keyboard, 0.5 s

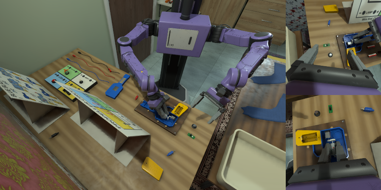R 124 668 407, 46 82 -34, -58 -1 -81, 21. L 283 573 357, -52 78 -34, -55 0 84, 94. Base. Camera 707, 1 78 63, 100 -1 0

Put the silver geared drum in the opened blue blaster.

R> z10
